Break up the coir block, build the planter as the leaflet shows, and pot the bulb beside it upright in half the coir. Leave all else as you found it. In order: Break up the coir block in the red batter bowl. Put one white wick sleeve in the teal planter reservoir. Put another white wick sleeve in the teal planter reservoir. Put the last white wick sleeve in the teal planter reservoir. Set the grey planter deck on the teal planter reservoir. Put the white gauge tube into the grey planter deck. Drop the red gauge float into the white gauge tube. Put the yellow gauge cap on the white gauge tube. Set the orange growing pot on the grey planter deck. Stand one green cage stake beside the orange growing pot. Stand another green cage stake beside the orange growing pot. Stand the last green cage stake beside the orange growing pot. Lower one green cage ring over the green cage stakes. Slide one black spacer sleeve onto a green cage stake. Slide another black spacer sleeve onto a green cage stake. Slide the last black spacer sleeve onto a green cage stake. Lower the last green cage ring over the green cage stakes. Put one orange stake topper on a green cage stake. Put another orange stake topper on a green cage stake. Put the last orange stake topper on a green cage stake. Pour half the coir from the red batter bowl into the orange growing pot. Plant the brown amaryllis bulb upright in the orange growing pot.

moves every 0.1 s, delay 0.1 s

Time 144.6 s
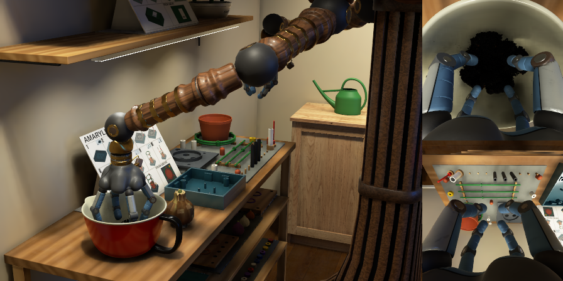C517 R547622815481598508409485461042t500469679i531500679m500530679r470500679e621568893 L438676619500600501589500545091t500556679i556500679m500445679r445500679e530559596

L501497501
hold
hold
L502509500499499500500
L502520500499498500500
L501527501
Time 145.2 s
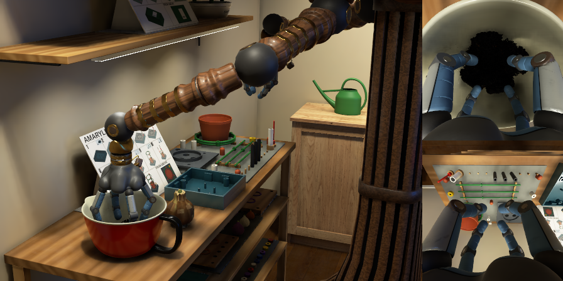C517 R547622815481598508409485461042t500469679i531500679m500530679r470500679e621568893 L438676619500600500589500545091t500556679i556500679m500445679r445500679e529559597

L501526500
L502516501
L502501500500501501500t500503500i503500500m500496500r496500500
L502480500500510501500t500510500i510500500m500489500r489499500e498486496
L501466500500519500500t500518500i518500500m500481500r481499500e500476493
